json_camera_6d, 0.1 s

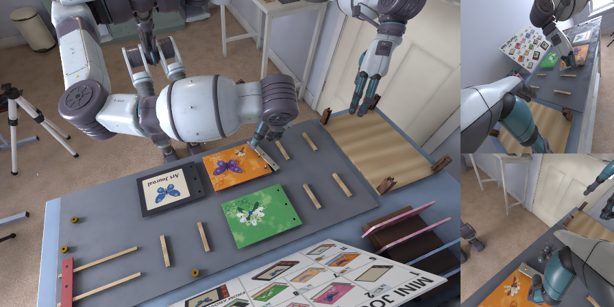R 97 -33 762, -32 61 72, 70 -36 61, 18, tips 24 31 133, 25 84 135, 8 54 92. L 390 -181 760, 3 60 80, 34 -76 56, 119, tips 22 14 152, 30 -130 154, 6 -130 154. Base. Camera 1449, -3 -60 -80
{"right": {"position": [0.097, -0.033, 0.762], "rotation": [-0.633, -0.707, 0.316, 0.705, -0.356, 0.614], "gripper": 0.018, "thumb": [0.024, 0.031, 0.133], "index": [0.025, 0.084, 0.135], "middle": [0.008, 0.054, 0.092]}, "left": {"position": [0.390, -0.181, 0.760], "rotation": [-0.941, -0.256, 0.222, 0.338, -0.759, 0.557], "gripper": 0.119, "thumb": [0.022, 0.014, 0.152], "index": [0.030, -0.130, 0.154], "middle": [0.006, -0.130, 0.154]}, "base": [0.000, 0.000, 0.000]}

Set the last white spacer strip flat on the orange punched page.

{"right": {"position": [0.097, -0.032, 0.764], "rotation": [-0.631, -0.701, 0.331, 0.704, -0.338, 0.625], "gripper": 0.021, "thumb": [0.024, 0.029, 0.134], "index": [0.026, 0.087, 0.136], "middle": [0.008, 0.054, 0.092]}, "left": {"position": [0.390, -0.181, 0.760], "rotation": [-0.941, -0.256, 0.222, 0.338, -0.758, 0.557], "gripper": 0.119, "thumb": [0.022, 0.014, 0.152], "index": [0.030, -0.130, 0.154], "middle": [0.006, -0.130, 0.154]}, "base": [0.000, 0.000, 0.000]}
